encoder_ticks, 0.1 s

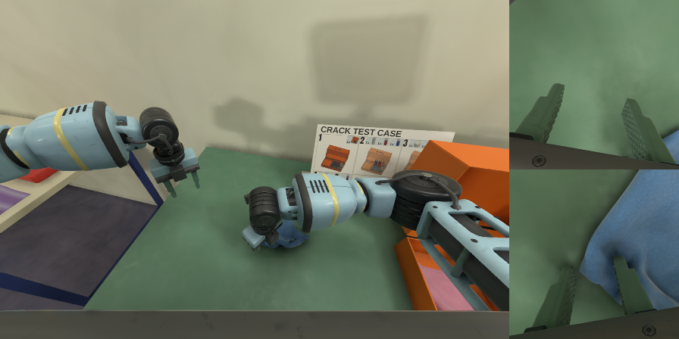R joints 91 18 -99 107 69 -83 51, 375 -25 14, 5 -2 -100, 66 -75 4, 38. L joints 112 43 -99 103 -87 84 -90, 479 212 149, -1 0 -100, 51 -86 -1, 60. Torso joints 476. Base. Head 0 44. Camera 147 0 550, 72 0 -70, 0 -100 0
3086,2249,926,3270,2832,1101,2629,38,3328,2540,923,3218,1057,3009,1020,60,476,0,0,2048,2049,2549

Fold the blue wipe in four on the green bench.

3086,2253,925,3270,2831,1103,2626,30,3328,2540,924,3219,1057,3010,1020,60,476,0,0,2048,2049,2550
